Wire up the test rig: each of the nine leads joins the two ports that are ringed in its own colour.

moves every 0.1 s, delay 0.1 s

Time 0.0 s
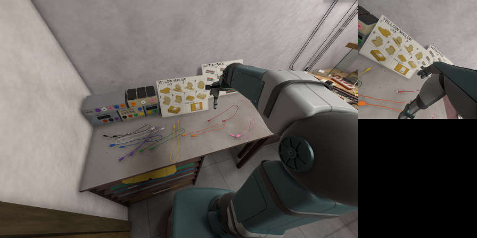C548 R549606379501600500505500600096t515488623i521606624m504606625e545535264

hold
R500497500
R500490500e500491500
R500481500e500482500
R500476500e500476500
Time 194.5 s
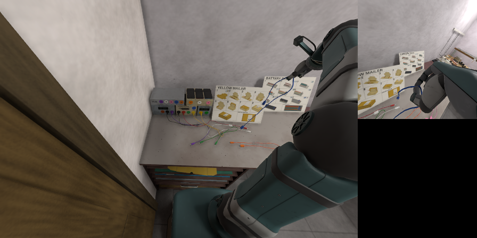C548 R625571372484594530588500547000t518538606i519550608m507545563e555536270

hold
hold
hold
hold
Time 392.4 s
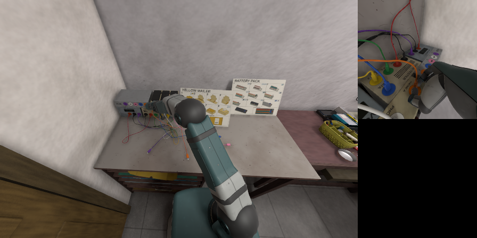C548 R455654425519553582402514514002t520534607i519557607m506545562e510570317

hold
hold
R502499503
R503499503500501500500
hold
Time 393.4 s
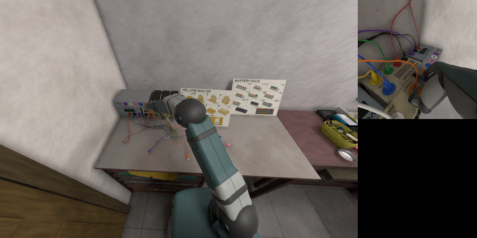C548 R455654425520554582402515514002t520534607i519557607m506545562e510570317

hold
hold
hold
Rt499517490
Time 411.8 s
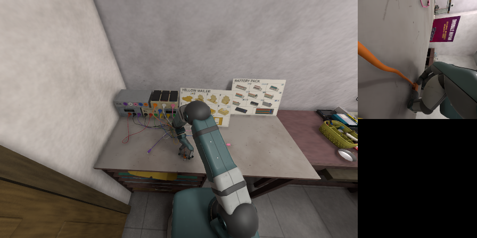C548 R510691333471571436589496455010t516527606i518560608m507544574e518581328

R500502499t501500500i500499500
Rt501506497i501493496m500500499
R499502499499500500500t502513494i503487492m500500497
R500502499t503518492i504483489
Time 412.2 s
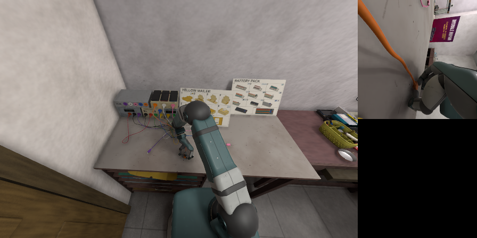C548 R510692333471571436589495455006t517530605i518559607m507544573e517581328

R500502500500500500500t501515493m500500497
Rt501516492i502481488m500500497
Rt502516492m500500497
Rm500500497
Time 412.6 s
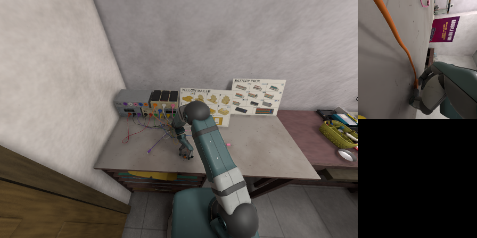C548 R510691333471571436589495455004t517533606i518559608m507544569e517581328

R500500500
Rm500500497
hold
Ri505480486m500500497
R500500500
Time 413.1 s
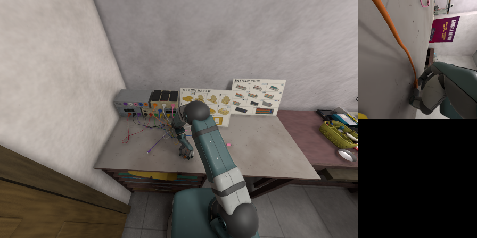C548 R510691333471571436589495455004t517533606i518559609m507544566e517581328

hold
Rm500501499
hold
Rt501511494i503485491
R501501499t500503499i501495498m500499500
R501502499t500499500i500501500
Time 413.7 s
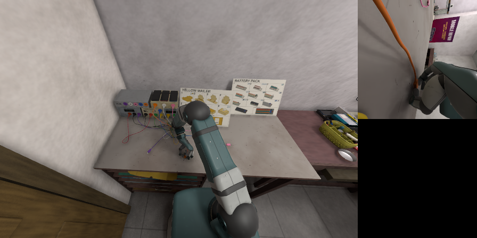C548 R510691333471571435589495455004t517533606i519559609m507545563e517581328

Rt500496502i499504500
Rt500494502i499507500m500500501
Rt500493502i499507500m500499506
Rt501493502i499506499m500499507
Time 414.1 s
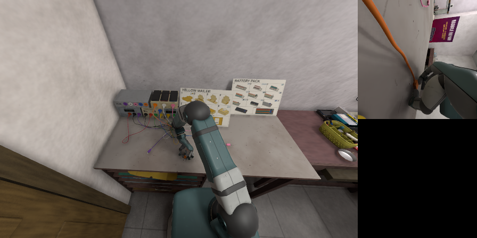C548 R510691333471571436589495455009t516530606i518564608m507544564e517581328

Rt501494500i499503499m500499507
Rt502495500i500499499m499501505
Ri500498500m499501504
hold
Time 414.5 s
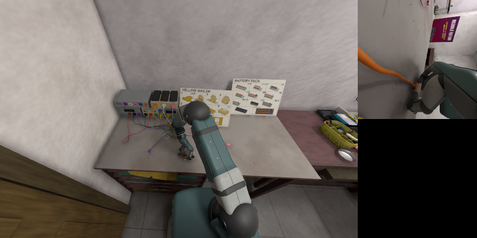C548 R510692333471571436589495455015t516525606i517568608m507543571e517581328

R500500500t502498500
R500500501t502499500
R501499505500501500500
R502499508500502500500t501503501i501495500
R502501506t500504501
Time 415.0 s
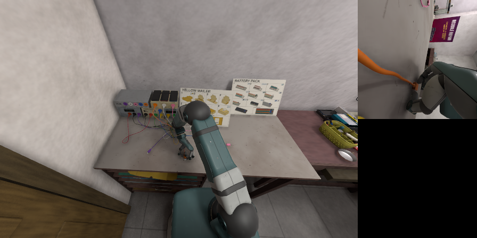C548 R510691334471571436589495455016t517524606i517566608m506544574e518581328

R501502501t500504501i501495500
R500502499t500504500i500495500
Rt501504500i500495500
Rt501504500i500495500
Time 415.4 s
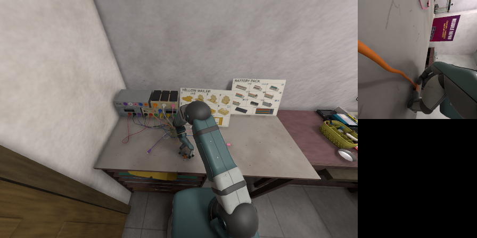C548 R511691335470571436588495453010t516528606i518561608m506544574e518582329

R499501499t501500500i500499500
R499502498t501506497i501493496m500500499
Rt502513494i503487492m500500497
R500501499500500500500t503517492i504483489
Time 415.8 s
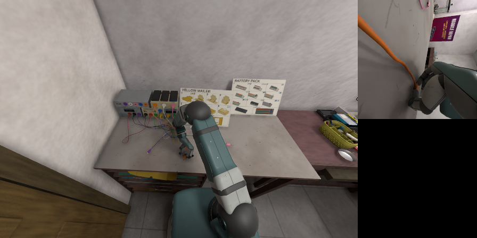C548 R510691335470571436588495454006t517530606i518559608m506544573e518582329

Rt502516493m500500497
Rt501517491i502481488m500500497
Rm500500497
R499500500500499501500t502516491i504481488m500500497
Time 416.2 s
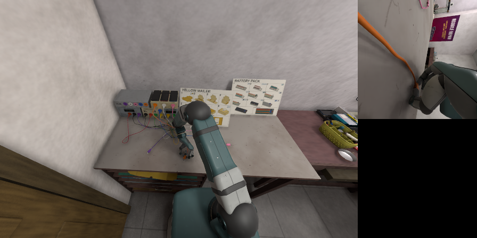C548 R510691335470571436588495454004t517533606i518560608m506544570e518582328

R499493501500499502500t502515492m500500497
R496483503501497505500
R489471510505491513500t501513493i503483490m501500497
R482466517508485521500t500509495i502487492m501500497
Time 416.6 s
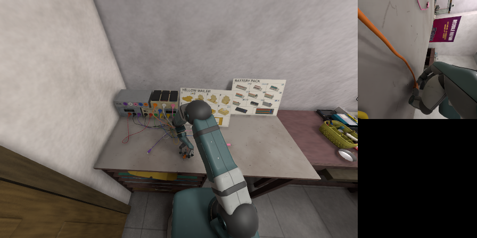C548 R510688335470571436589498455004t518533606i519559609m506544566e518579327

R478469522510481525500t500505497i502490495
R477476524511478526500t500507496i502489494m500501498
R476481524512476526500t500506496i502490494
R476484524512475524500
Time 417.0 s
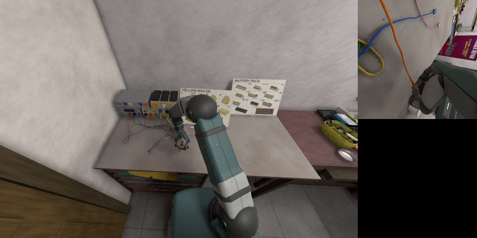C548 R502677342463568437593528476004t518532607i518559609m507544563e519568319

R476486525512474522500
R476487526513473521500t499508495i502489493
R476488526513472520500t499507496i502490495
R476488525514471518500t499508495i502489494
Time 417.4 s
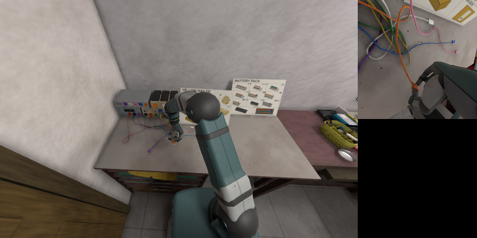C548 R492671352464567435580558516005t518532607i518559608m507545562e519562314

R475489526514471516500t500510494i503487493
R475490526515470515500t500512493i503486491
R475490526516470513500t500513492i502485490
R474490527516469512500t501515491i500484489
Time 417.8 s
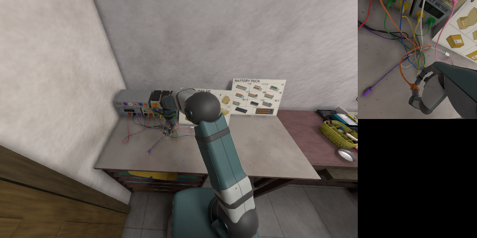C548 R481666364477573436544567560004t517532607i522558609m507545562e517560311

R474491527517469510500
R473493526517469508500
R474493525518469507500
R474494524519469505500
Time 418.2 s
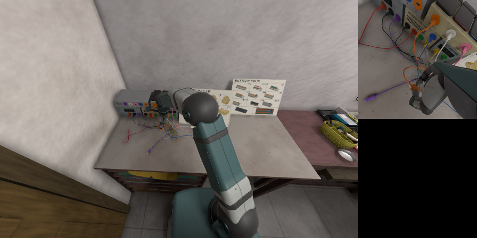C548 R472663374490583445508556583005t516532608i518558608m507545562e515560310

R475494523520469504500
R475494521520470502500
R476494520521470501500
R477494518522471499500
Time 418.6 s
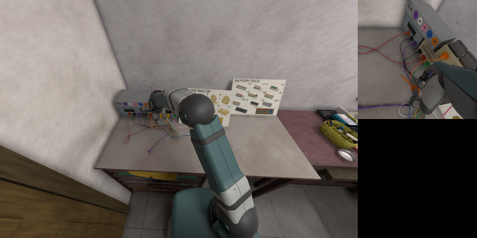C548 R462661385505595468467532589005t517532608i518558608m507545562e513561310

R478494516523471498500
R479495515523472497500t502516489
R479495514524473495500
R480496512525474494500
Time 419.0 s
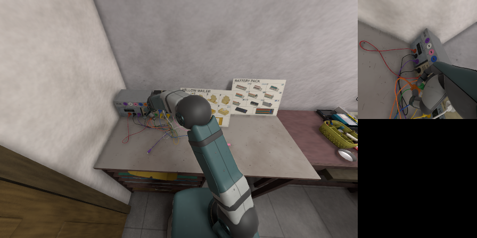C548 R452658395514599507429505570005t517532608i518558608m507545562e511561309

R480496512527475494500i503485491
R481496512527476493500
R481497514528478491500
R481498518529480490500
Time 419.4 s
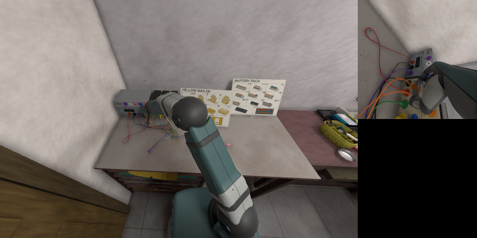C548 R444656401513588546409493540004t517532608i519558608m507545562e508562308

R482501524529482490500
R484504528527486491500
R489506527518492494500
R495505522509497497500
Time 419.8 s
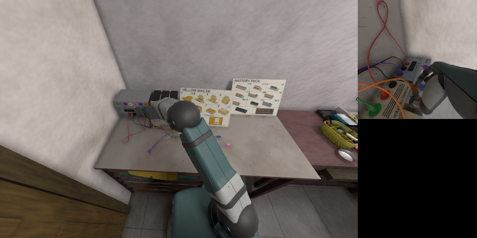C548 R436655412508561579401496513004t517532608i519558608m507545562e504569312

R499502512t502514490i502487492
R501501504501500500500t501510493i501490495m500501500
Rt501507494i501493497
hold
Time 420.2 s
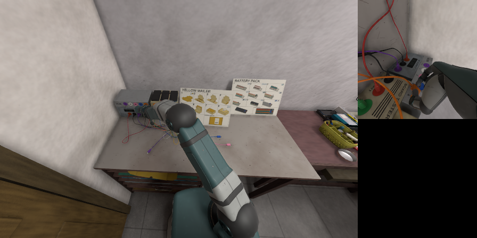C548 R435656418508554584401498511005t517532608i518558608m507545562e503574315

R500500500i501492496
hold
hold
hold
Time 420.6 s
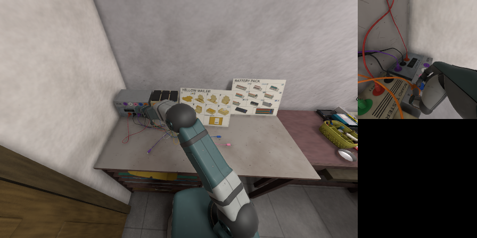C548 R435656418508554584401498511004t518533606i518559610m507546562e503574315

R499500491500499500500t500504497
R498502480498499501500i502492495
R496505466494499503500t500503497
R493510457489501505500t499502498
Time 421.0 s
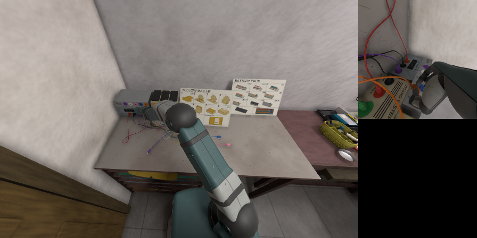C548 R435656414507555584401497510005t518533606i518559610m507546562e503572313

R490515454483503506500i501493496
R487519454480505507500t499503498i501492495
R486521455478507507500t500504497
R486522455478508507500i502491494
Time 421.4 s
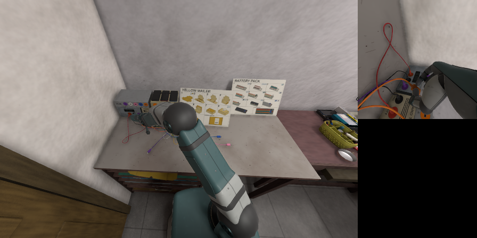C548 R431663396504571570401491515005t517533606i518559610m507546562e501567308

R486521455478509506500t500505496i502490494
R485522455478509505500t500506496i502489494
R485522455479510504500
R485522455479510503500
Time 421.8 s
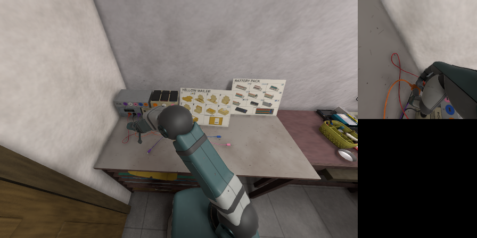C548 R425672377504589545405489529005t517533606i518559609m507546562e498566303

R486523455479511503500
R489524460481512502500
R503524483486512501500
R517521509491512500500
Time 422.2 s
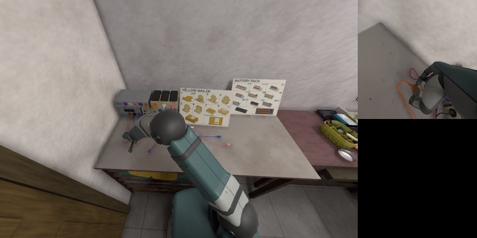C548 R420682359505598517411496546005t517533606i518559609m507546562e493568300

R528515529496511500500
R531510536499510500500t499503497i501492495
R525508531500507500500t499501498i501494496
R517510521500504500500m500499501
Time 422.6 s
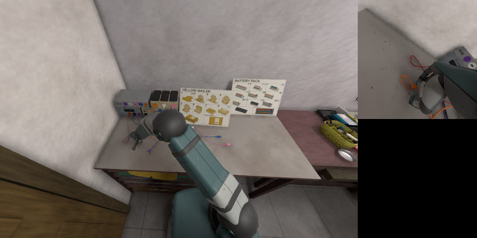C548 R429689366506599508420500559005t517533606i518559609m507546562e495572306

R509509510i501494497
Rt501503499i500496499
R502502501500500500500t501504499i500498501
Rt501505498i500498500
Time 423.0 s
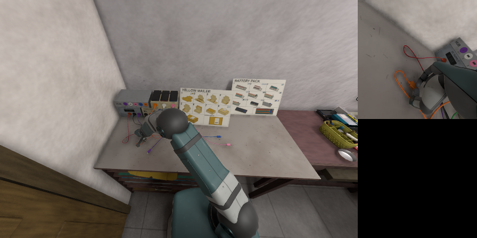C548 R433691372506599508422500563001t517533605i519553604m507545563e496574309

R499501500t501505498i500497500
R499501500i500498500
Rt501506498i501497500
Ri500497500
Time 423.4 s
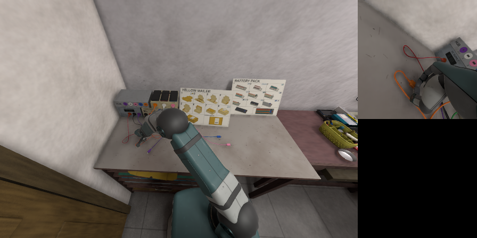C548 R433691371506599508422500563000t518537604i520550604m507545563e496573309

R500500500
Rt500505498i500496499m500500499
hold
Ri501495499
Rt501506498
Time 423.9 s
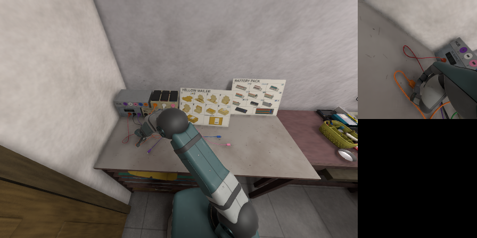C548 R433691372506599508422500563000t518538604i520549605m507545563e496573309

Rt500503499i500499499m500500501
Rt500496501i498508501m500499506
Rt499491500i497517502
Rt500489502i498519503m500498508
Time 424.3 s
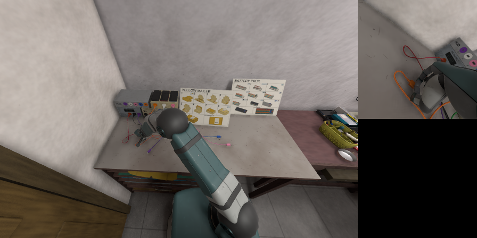C548 R433691371506599508422500563000t518538605i520550605m507544564e496573309

Rt499490503i497518503m500500503
Rt500494501i498513502m499500506
Ri498508501
Rt500500499i500499500
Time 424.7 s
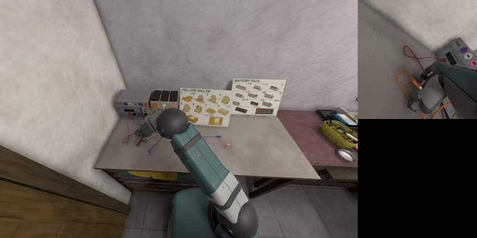C548 R434691371507599508422500563016t517526607i517571608m507543571e496573309

Ri501495500
Ri501495500
R501494501i500497500
R502486502
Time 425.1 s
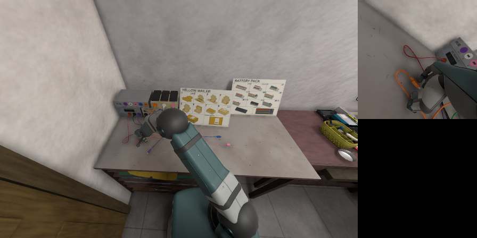C548 R434691371507599508422500563015t517526606i517569608m506543574e496573309

R503480503
R504479504500501500500
R504484504
R503492502
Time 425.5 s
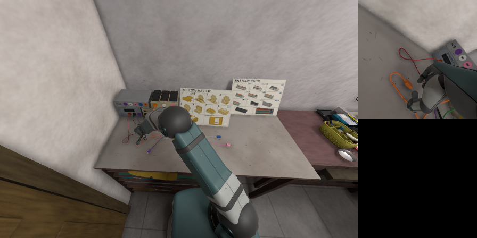C548 R434684373507599508422500563014t517526606i517568608m506543574e498569307

R501498501
hold
Rt500499500
R499500499501498500500
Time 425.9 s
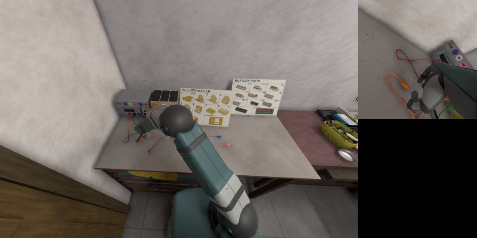C548 R435682373507599508423500563014t517526606i517568608m506543574e499568307

R497499498503496499500
R493498496505491497500
R490497494508486496500
R490498493509486496500
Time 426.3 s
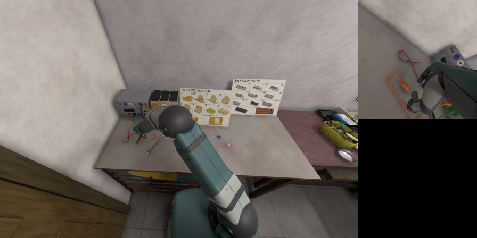C548 R433682372509599514417499556015t517525606i517568608m506543574e498568306

R493498494507489497500
R496499497504493498500
hold
hold
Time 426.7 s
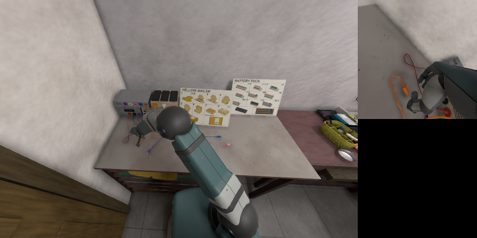C548 R431681371510597524410498544015t517525606i517568608m506543574e497568305

hold
R497507503t500503500i500498500
R494514505t500502500i500497499m500500499
R492518505t501504500i501496500m500501500
R494518503t500501499i500498499
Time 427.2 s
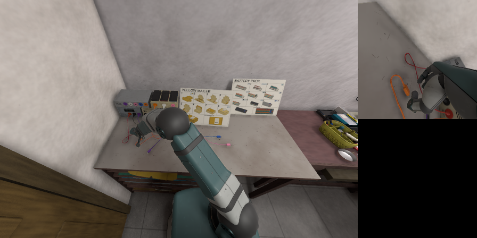C548 R429684372510597524410498544013t517527606i517567608m506543574e496570306

R497513501t500502500i500498500
R500507500500500500500t500500499
R503503498t500503499i500496498m500500497
R506501497t500505498i501493497
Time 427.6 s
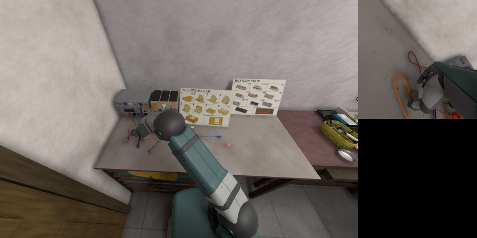C548 R428689373510597524410498544010t517529606i518565608m506544574e494575308

R506501497t501505499i501494498m500500497
R506502497m500500497
R506503497t500497502i499504503m500500502
R505504498500501500500t500495503m500500502
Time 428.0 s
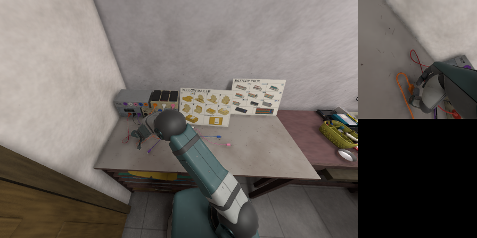C548 R430690372510597524410498544002t518534604i519559605m506544571e494574308

R504504498t499494503
R502505499499500498500t500502502i501495500m500500502
R501506500496495491500t500502502m500500502
R500506501493491484500
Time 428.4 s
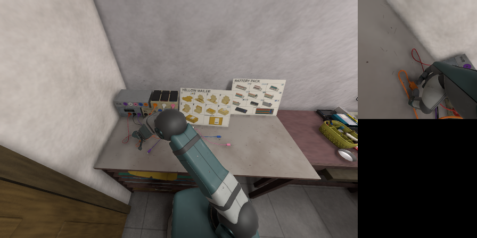C548 R431691371511597523411499545005t517533605i518562608m506543572e494574308

R500505501494492487500t501501502i500500499
Rt501501502
hold
Rt501501502
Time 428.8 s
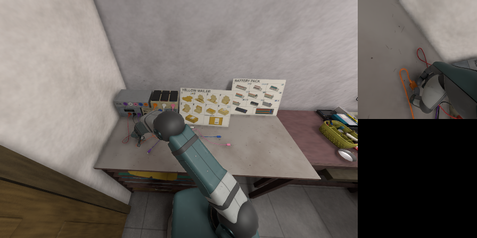C548 R432691371523595519408515536000t517536604i519560608m506543574e493576309

Rt501501502
hold
Rt500501502
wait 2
R500500501t501497502i500499500
Rt501497501i500498499m500500497
R500501500t501498501
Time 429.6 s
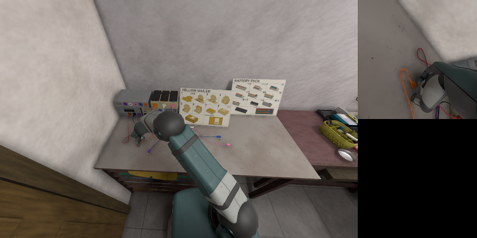C548 R432691371523595518408516536000t517539605i518560607m506544574e493576309

Rm500500497
Ri500499500m500500497
hold
R500500500m500500498
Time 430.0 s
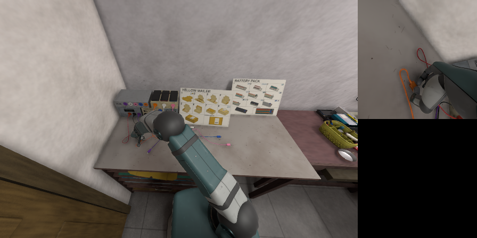C548 R432691371523595518408516536000t518537605i518559607m506544570e493576308

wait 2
Ri500499500
hold
Rt500499501i500501500
Rt500494502i499505500m500500502
Rt500491502i499508500
Rt500490501i499508500m500500502
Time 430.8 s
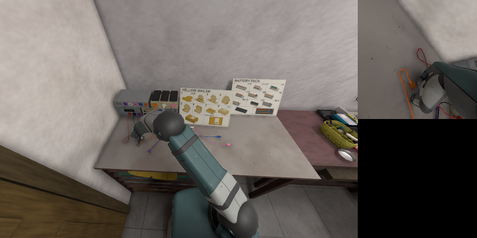C548 R431691371523595518408516536002t517535605i518561607m506544569e493576308

Rt500491501m500500502
Rt500493500m500500504
Rt500496500
Rt500501500
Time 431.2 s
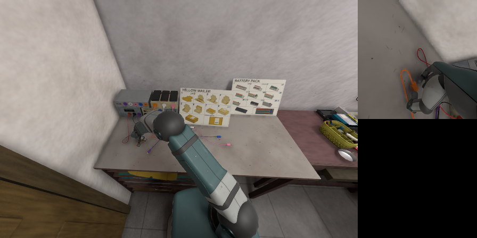C548 R432691371523595518408516536016t517525606i517567607m506543573e493576308

hold
hold
R501495500
R501488501
R500482502
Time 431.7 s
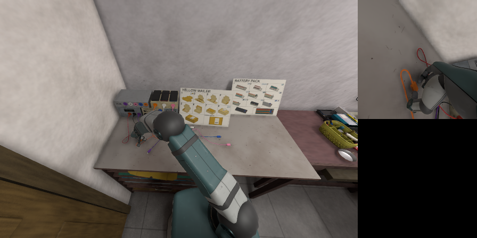C548 R432691371523595518408516536015t517526606i517568607m506543574e493575308

R498479503
R497484503
hold
hold
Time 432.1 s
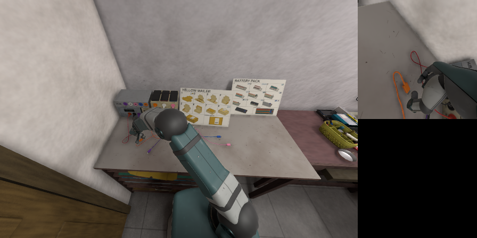C548 R431683372523595519408516536014t517526606i517568607m506543574e495572307

hold
R501500499503498501500t500501500i500499500
R501500498506497503500
R501501495511494506500
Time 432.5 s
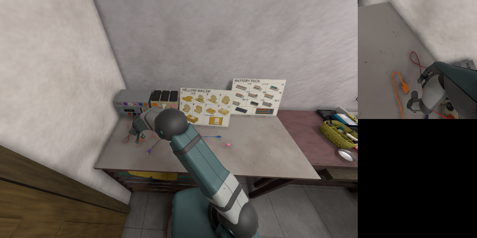C548 R431683372522595521407514535014t517526606i517567607m506543574e495572306

R502502494515492508500
R502509494514493507500
R502515496509496505500
R500518498
